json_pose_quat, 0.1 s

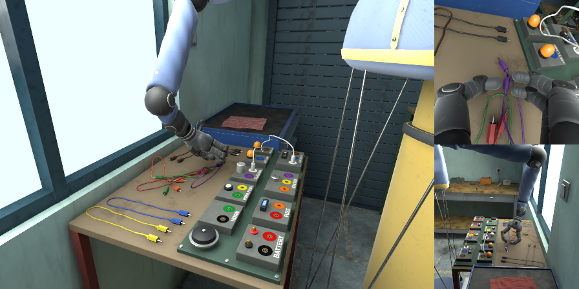R 500 -351 33, -60 -37 -71, -71 66 25, 18, tips 0 -21 158, 15 19 160, -15 19 160. Base. Camera 600 580 453, -10 -93 -36, -99 10 1
{"arm": {"position": [0.500, -0.351, 0.033], "rotation": [0.377, 0.409, -0.830, 0.037], "gripper": 0.018, "thumb": [0.000, -0.021, 0.158], "index": [0.015, 0.019, 0.160], "middle": [-0.015, 0.019, 0.160]}, "base": [0.000, 0.000, 0.000]}

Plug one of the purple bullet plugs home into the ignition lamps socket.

{"arm": {"position": [0.500, -0.351, 0.044], "rotation": [0.373, 0.425, -0.824, 0.041], "thumb": [0.000, -0.021, 0.159]}}
